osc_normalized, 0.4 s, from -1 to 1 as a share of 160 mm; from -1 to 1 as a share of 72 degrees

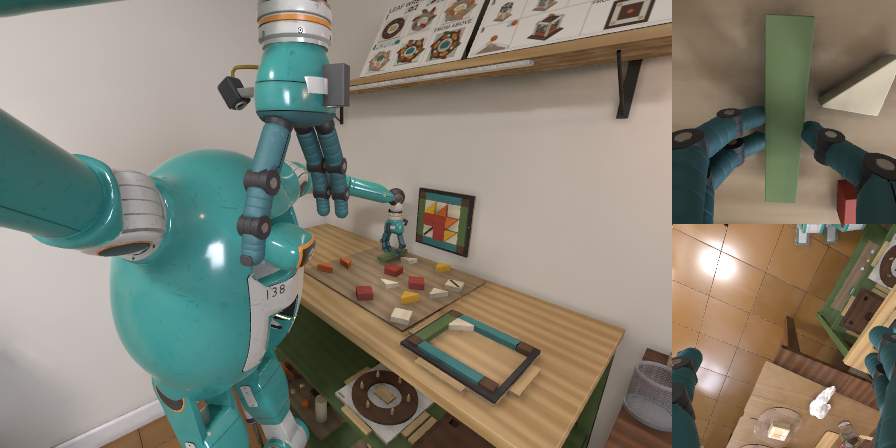R 327 -250 451, 0 0 -100, 0 100 0, 126, tips 0 -75 146, 12 74 147, -12 74 147. L 202 731 42, 0 0 -100, 88 -48 0, 25, tips 0 21 145, 12 -21 147, -12 -21 146. Base. Camera 472 -506 534, -38 88 -28, 92 39 0

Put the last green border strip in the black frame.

[0.000, 0.000, 0.000, 0.000, 0.000, 0.000, -1.00, 0.000, 0.000, 0.000, 0.000, 0.000, 0.000, 0.000, 0.000, 0.000, -0.002, 0.001, 0.179, 0.000, 0.000, 0.000, 0.84, 0.000, 0.000, 0.000, 0.000, 0.000, 0.000, 0.000, 0.000, 0.000, 0.000, 0.000, 0.000]
